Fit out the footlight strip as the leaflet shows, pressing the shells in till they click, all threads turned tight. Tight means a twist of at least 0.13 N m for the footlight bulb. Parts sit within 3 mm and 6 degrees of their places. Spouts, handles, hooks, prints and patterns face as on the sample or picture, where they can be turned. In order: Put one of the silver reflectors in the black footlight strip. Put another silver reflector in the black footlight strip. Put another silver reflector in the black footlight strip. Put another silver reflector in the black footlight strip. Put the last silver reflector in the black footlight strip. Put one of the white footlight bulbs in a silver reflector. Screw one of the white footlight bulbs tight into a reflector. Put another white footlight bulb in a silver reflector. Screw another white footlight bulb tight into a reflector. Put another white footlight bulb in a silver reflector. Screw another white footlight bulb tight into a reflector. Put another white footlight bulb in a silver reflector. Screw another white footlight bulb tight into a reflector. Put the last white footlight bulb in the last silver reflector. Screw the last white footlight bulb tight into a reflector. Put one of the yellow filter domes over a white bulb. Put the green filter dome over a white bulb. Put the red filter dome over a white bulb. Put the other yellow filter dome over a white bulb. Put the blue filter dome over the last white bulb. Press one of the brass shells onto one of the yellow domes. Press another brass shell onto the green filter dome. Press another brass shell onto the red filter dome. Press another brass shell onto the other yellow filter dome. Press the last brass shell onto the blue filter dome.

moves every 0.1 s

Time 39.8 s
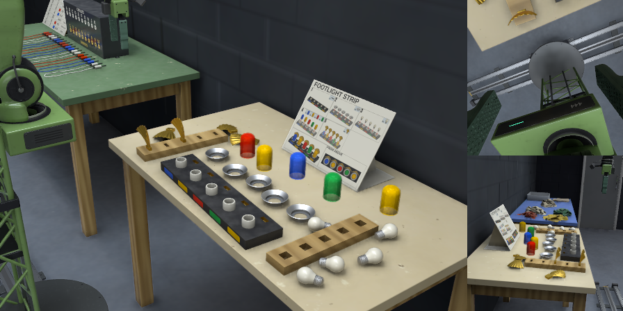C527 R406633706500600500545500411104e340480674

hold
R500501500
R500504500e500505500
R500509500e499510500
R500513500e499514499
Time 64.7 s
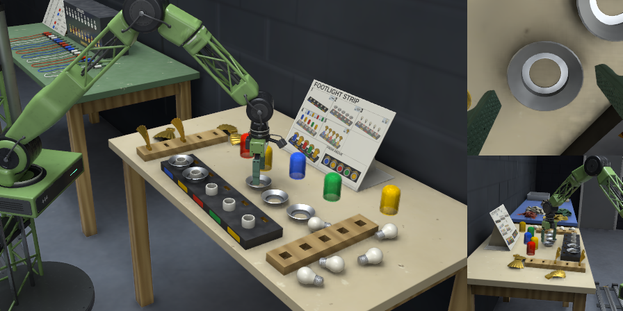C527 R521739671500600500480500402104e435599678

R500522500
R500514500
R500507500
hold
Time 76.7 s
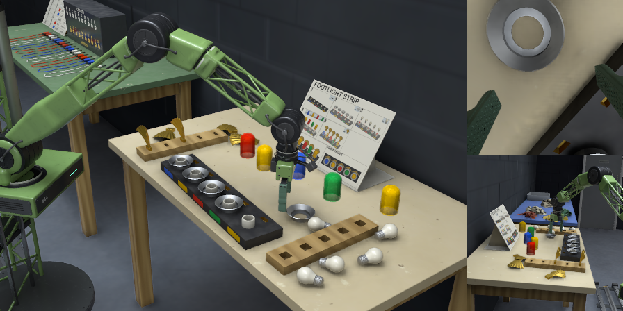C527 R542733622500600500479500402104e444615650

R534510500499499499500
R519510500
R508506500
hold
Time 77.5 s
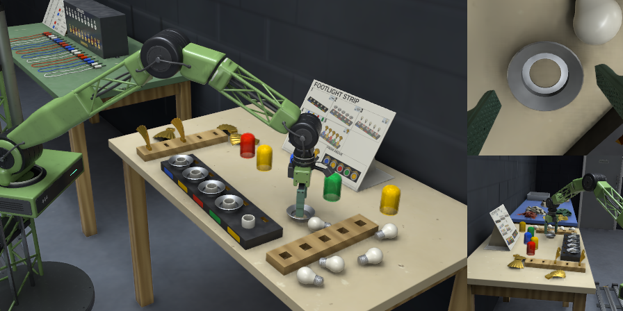C527 R552738622501600500480500402104e451625650

R500522500
R500515500
R500507500
hold
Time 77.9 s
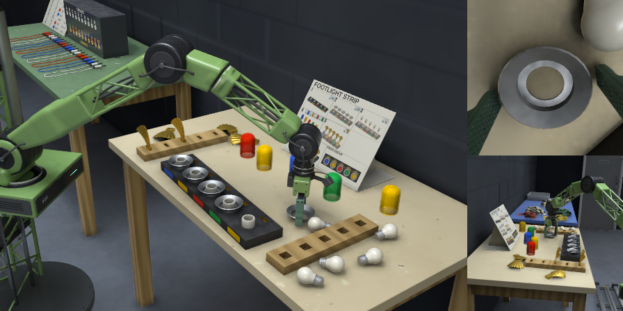C527 R552746622500600501480500402104e454628649

hold
hold
R500500500500500500481
hold
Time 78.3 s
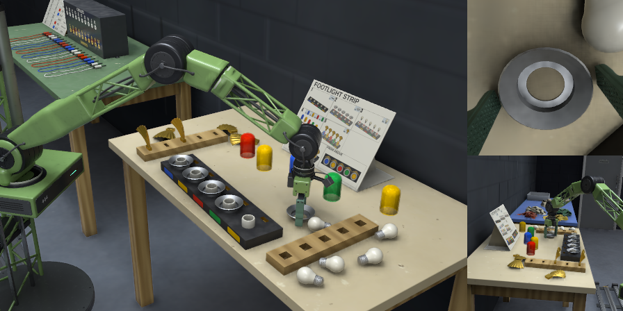C527 R552746622500600500480500402104e454628649

hold
hold
hold
hold
R500500500500500500496
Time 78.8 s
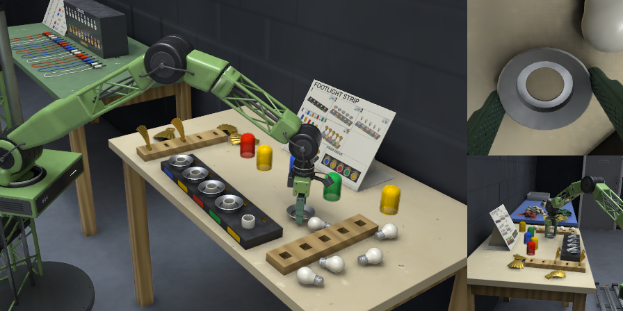C527 R552746622500600501480500402088e454628649

hold
hold
hold
hold
R499488500
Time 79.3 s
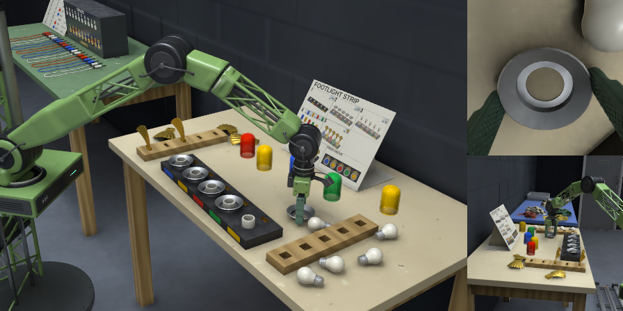C527 R552745622499600501480500402087e454628649

R496476498
R484469491
R472472483500501500500
R460476477
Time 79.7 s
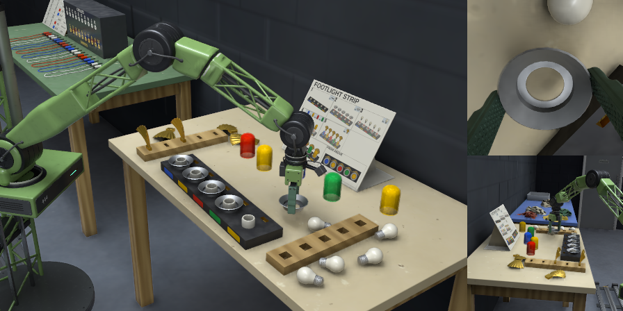C527 R543733617500600500479500402087e446619648

R453483473500502500500
R450489471
R450490471500502501500
R453492474
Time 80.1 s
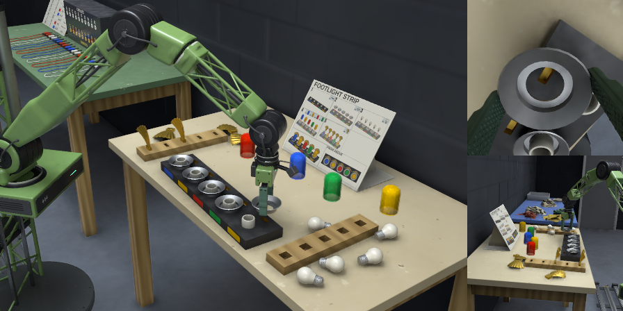C527 R521728605500600500477500403087e432604642

R459494477500501501500
R472499484
R485505491
R494505496
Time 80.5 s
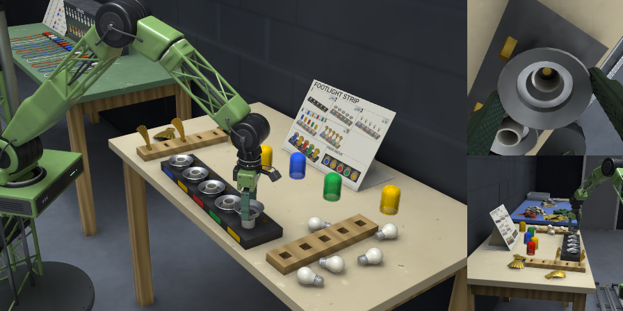C527 R510728599500600500476500403087e424598638

R498501498500501500500
hold
R501500501
hold
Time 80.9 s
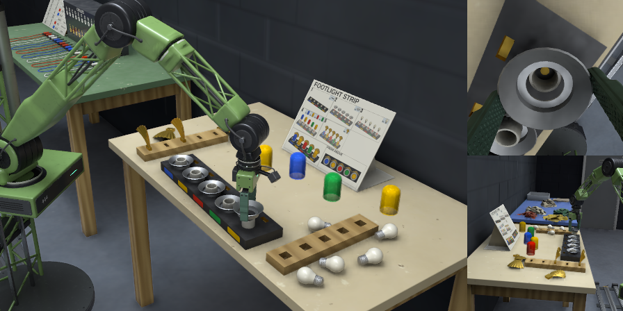C527 R510728599500600501475500403087e424598638

hold
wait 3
R501505500
R501510500
R500512500
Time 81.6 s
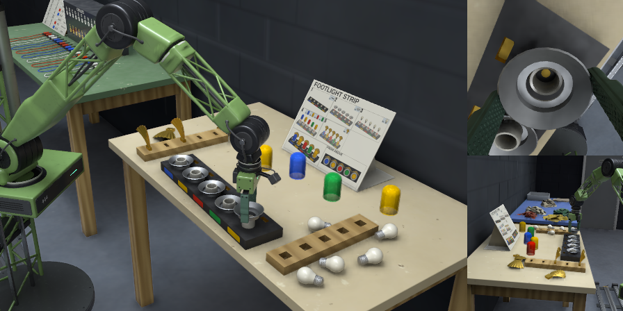C527 R511730599500600501475500403087e425599637

R499511500
R500511500
R500511500
R500510500
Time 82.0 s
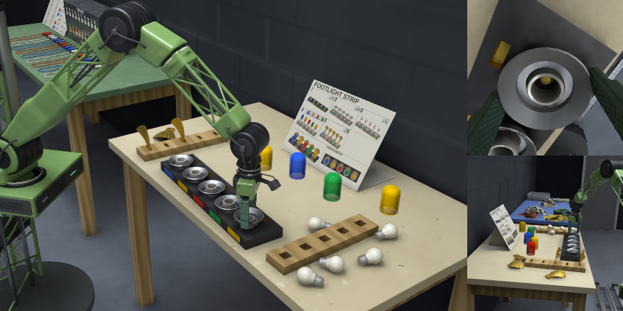C527 R510735599500600501475500403087e427601636

R500509500
hold
hold
hold
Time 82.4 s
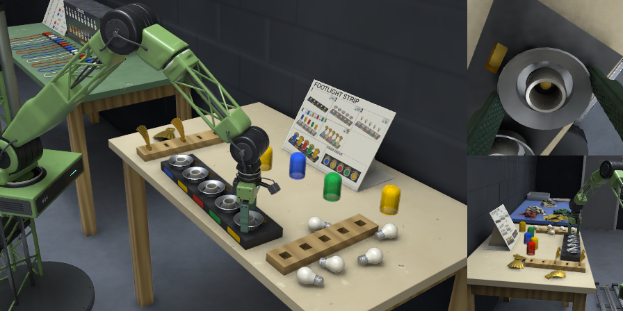C527 R510737599500600500475500403087e428603636

hold
R500500500500500500516
hold
hold
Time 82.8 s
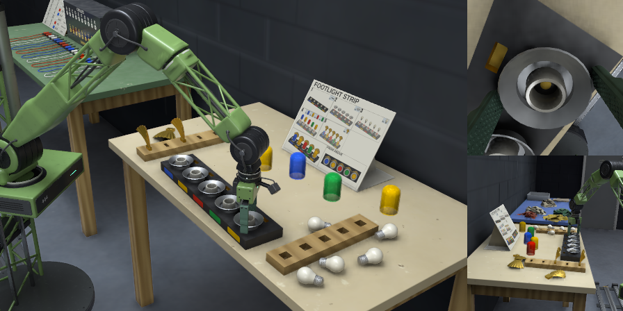C527 R510737599500600500475500403102e428603636

hold
hold
hold
R500488500
R500476499500499500500
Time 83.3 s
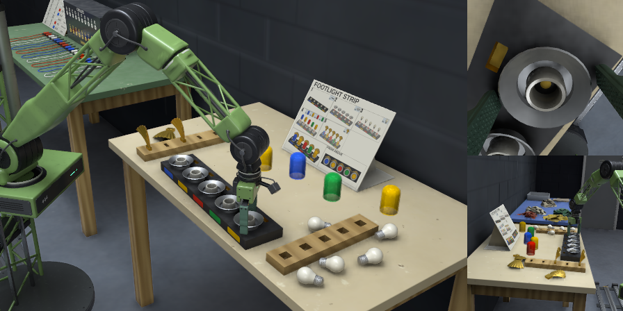C527 R510737599500600501475500403104e427602636

R502472496499493499500
R506477491498486498500
R510483485496477497500
R512488480494469496500
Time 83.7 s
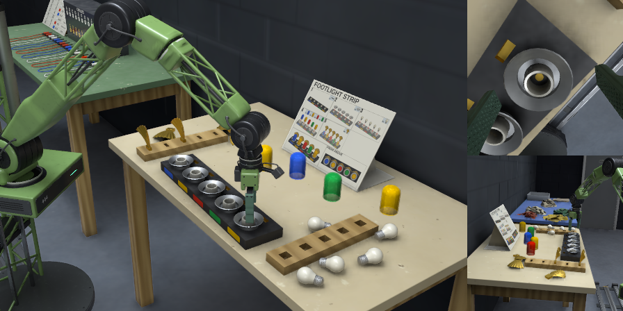C527 R512726596502600498491499400104e424598637

R514496478492466497500
R514499477491465497500
R514501477491465498500
R513502477491465499500
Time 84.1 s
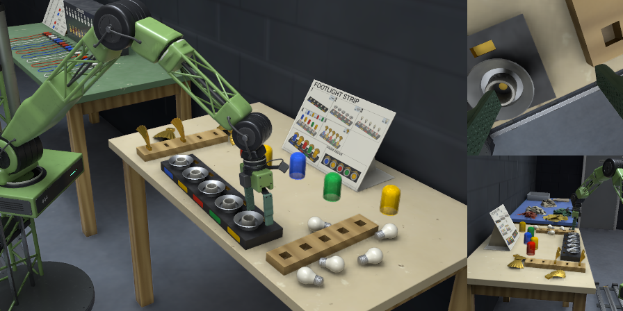C527 R519724585511599489547485413104e424600635

R514503477490465499500
R514503477489466500500
R514502478488466500500
R514502479488466501500
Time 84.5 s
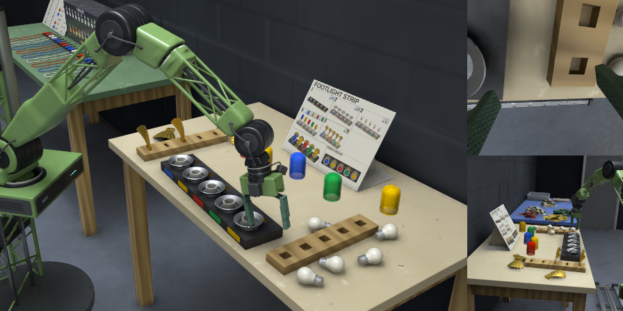C527 R525725575519596481584474452104e426603631

R513501478487466502500
R514502478487467502500
R514502478486467503500
R514502478485467504500
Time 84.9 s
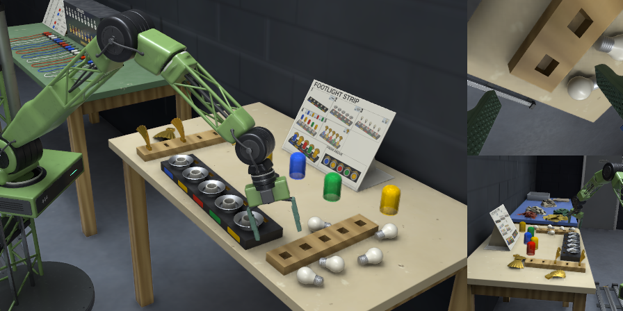C527 R531726565527593473596474505104e427606628

R514503478485467504500
R514502478485468504500
R514503478484468505500
R514505479483469505500
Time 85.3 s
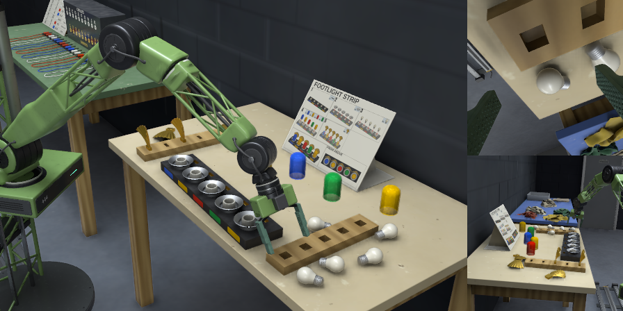C527 R536727557534589468585485550104e429610623

R514509478483471505500
R513512480484474505500
R511517485489481504500
R507517491494490502500
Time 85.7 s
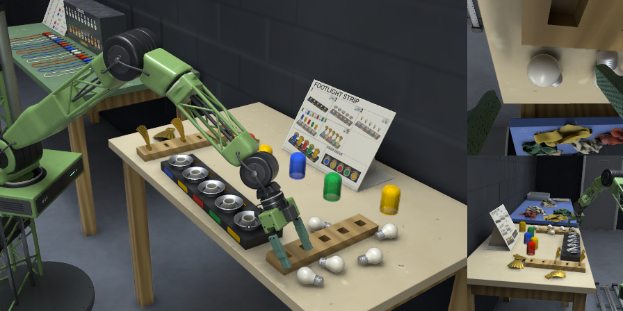C527 R542732547541584463555509583104e432617619

R503511496497496501500
hold
hold
hold
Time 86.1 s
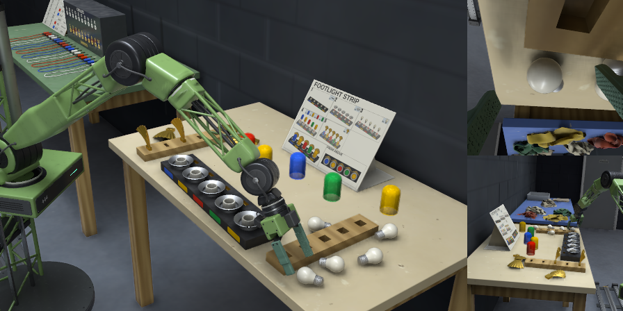C527 R543735546542583463552512585104e433619618

R500500500501500500460
R500500500500500500460
R500500500500500500460
R501500501500500500464
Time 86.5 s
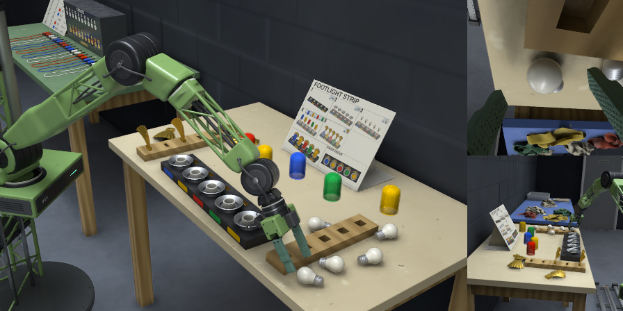C527 R543735546542583463552511585079e433619618

hold
R500500500
R500501499
R504508496
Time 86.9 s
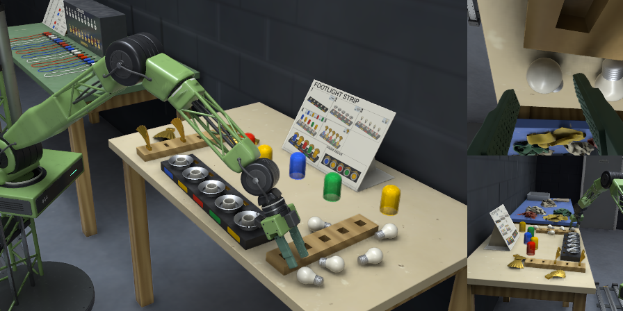C527 R543735546542583463552512585057e434619618

R508517493500501499500
R509520491
R508517492
R507512494
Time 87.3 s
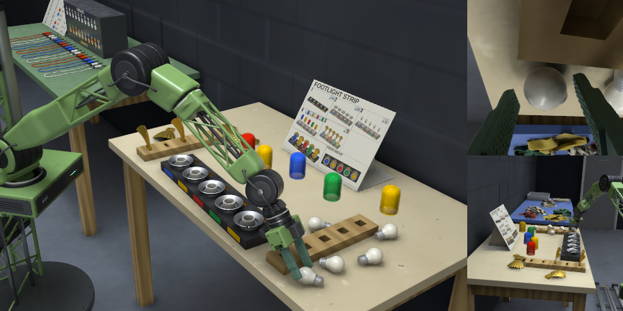C527 R547743543542583463553511584057e437626615

R505509496
R502505498
hold
hold
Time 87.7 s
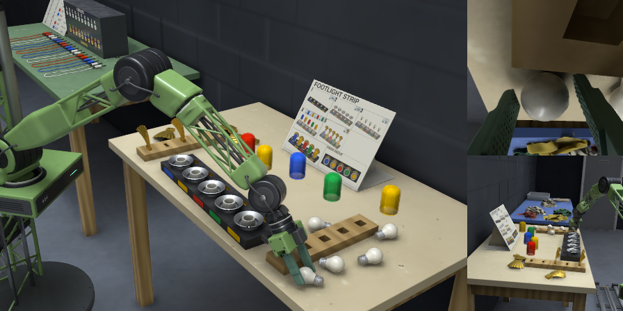C527 R548745541542583463553511584057e439628614

R500500500500500500484
R500500500
hold
hold
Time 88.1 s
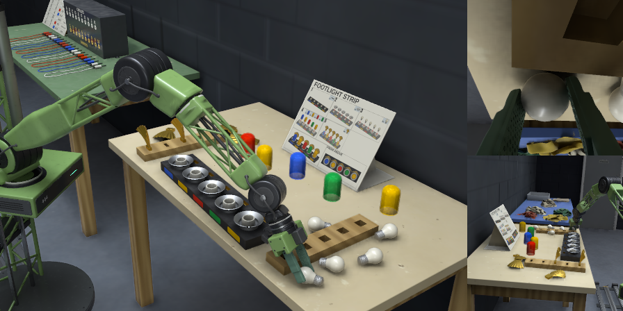C527 R548745541542583463553511584042e439628614

hold
hold
R499485502501500501500
R497470505
R488460519502499504500
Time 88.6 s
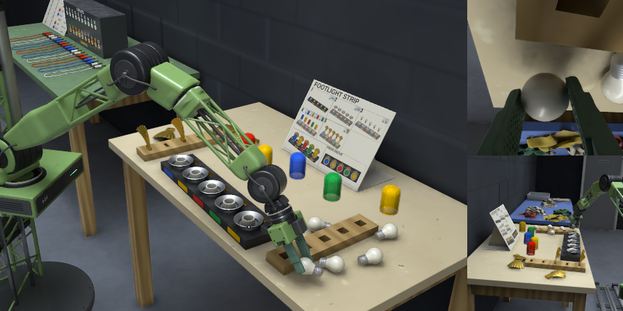C527 R547737543541584464553511584042e437625615

R479463534504499508500
R471469547505499510500
R465480554505498512500
R462489558506497514500
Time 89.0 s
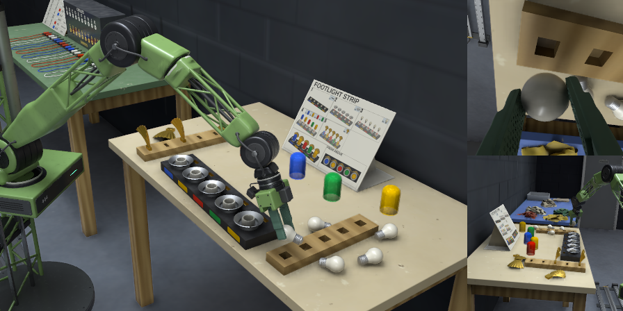C527 R534725565528591471548513587042e429609627

R462493560506497515500
R462496559506498515500
R461497560506498515500
R460496560506497515500
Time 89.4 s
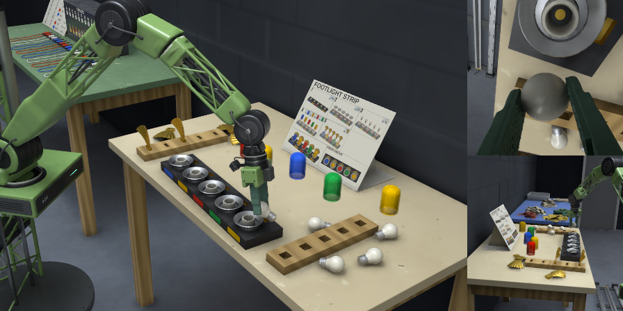C527 R517723591509597480542515589042e424598639

R461496560505497515500
R461496559505497516500
R461495559505497516500
R461495559504497516500
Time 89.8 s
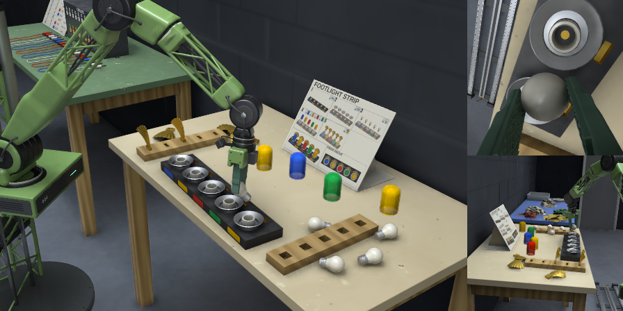C527 R501721616488598486534517592042e420590652

R460494560504497516500
R460495559504496516500
R461494558503496516500
R461494559503497516500
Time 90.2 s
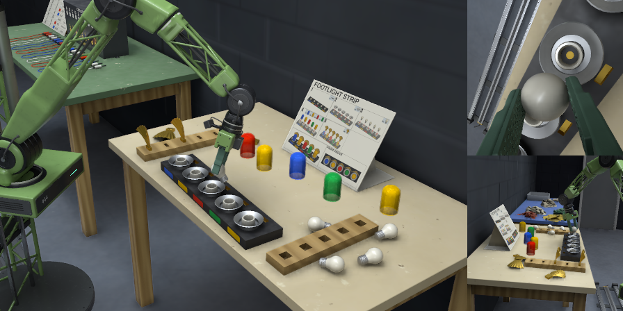C527 R484718642467594489525520595042e418585665

R461494559503497516500
R461493558503496516500
R461493558502496516500
R461494557502497516500
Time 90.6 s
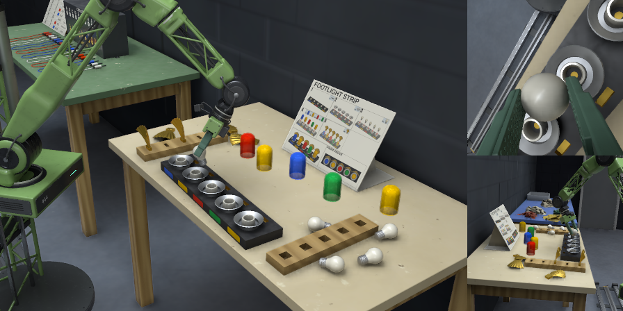C527 R469715665450586490516521597042e417583679

R461495557502497517500
R463499555501496516500
R467505551501497515500
R476512536501498511500
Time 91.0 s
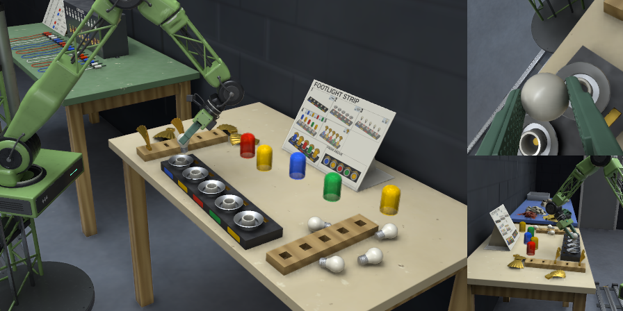C527 R453715690431571488505521598042e418584693

R487517520501499506500
R494511508
R498504503500500501500
hold
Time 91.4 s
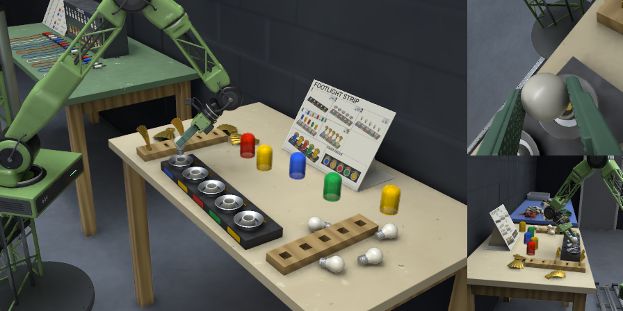C527 R450719694429569488503521598042e422587696

hold
R501507499
R500512499
R500513499
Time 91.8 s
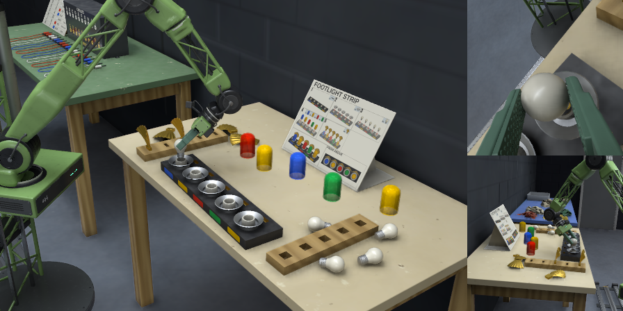C527 R450723694428569488503521598042e424588696

R500509500
R500508500
R500508500
R500507500
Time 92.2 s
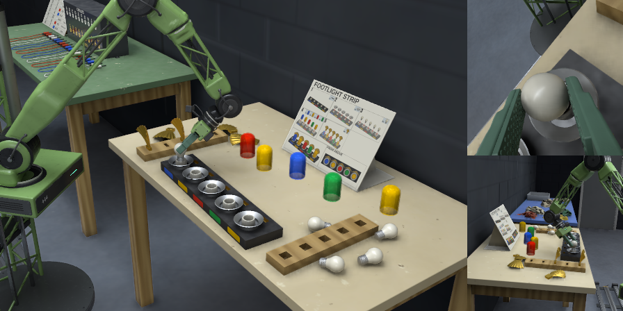C527 R450726693428569488503521598042e426590696

R501506500
R500504500
hold
hold
hold
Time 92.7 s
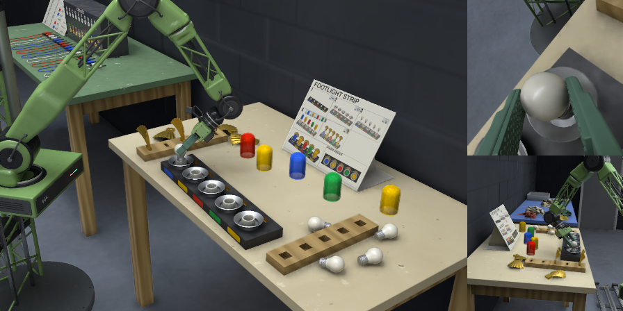C527 R450727694428568487503522598042e427591696

R500503500500500499515
hold
R500501500501500500500
hold
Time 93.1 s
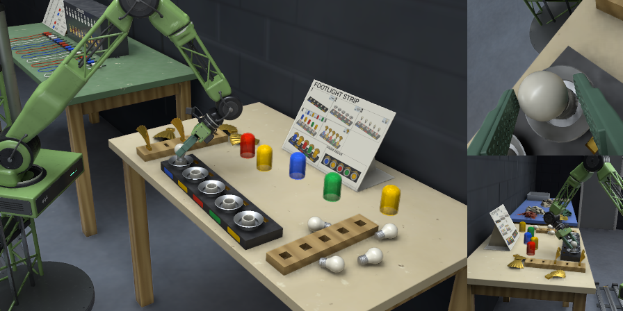C527 R450728694428569488503521598057e427591696

hold
hold
R501501500501500491500
R502502500503500482500
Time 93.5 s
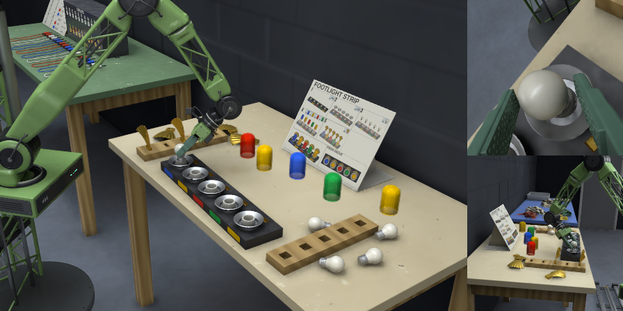C527 R451728694432572488505520598057e425589696

R501500501504501475500
R504502501505501471500
R504500501505501469500
R505500501505501469500
